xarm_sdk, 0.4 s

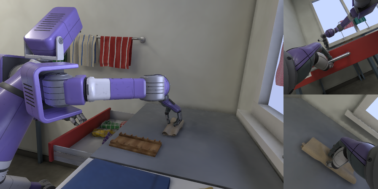R 655 -309 808, 5 4 -100, 42 -91 -2, 18, tips 15 31 124, 21 63 126, 4 64 125, -12 63 122. L 403 178 697, 5 -79 -62, -26 58 -77, 0, tips 14 -46 123, 21 -55 125, 4 -51 123, -12 -48 120. Base. Camera -189 -773 1157, 76 62 -21, 64 -76 6
right.set_servo_cartesian([655.4, -308.7, 807.6, -179.0, -3.7, 24.5])
right.set_gripper_position(158)
right.move_thumb(15.4, 30.6, 124.3)
right.move_index(20.9, 63.5, 125.6)
right.move_middle(3.8, 63.5, 125.0)
right.move_ring(-12.3, 63.3, 121.8)
left.set_servo_cartesian([403.5, 177.5, 696.8, -128.8, -10.1, -168.0])
left.set_gripper_position(0)
left.move_thumb(14.0, -45.6, 122.6)
left.move_index(21.2, -55.3, 125.0)
left.move_middle(3.7, -50.9, 123.2)
left.move_ring(-11.7, -48.3, 120.4)
base.move(0.0, 0.0, 0.0)

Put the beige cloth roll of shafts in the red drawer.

right.set_servo_cartesian([661.0, -320.6, 806.2, -179.0, -3.8, 24.5])
right.set_gripper_position(176)
right.move_thumb(15.5, 30.5, 124.3)
right.move_index(21.0, 63.6, 124.9)
right.move_middle(3.8, 66.7, 126.4)
right.move_ring(-12.4, 63.5, 121.8)
left.set_servo_cartesian([403.3, 178.1, 698.5, -128.9, -10.0, -168.1])
left.move_thumb(15.3, -61.6, 115.4)
left.move_index(20.1, -48.4, 122.6)
left.move_middle(4.2, -49.0, 122.8)
left.move_ring(-11.7, -48.1, 120.3)
base.move(0.1, 0.1, 0.0)
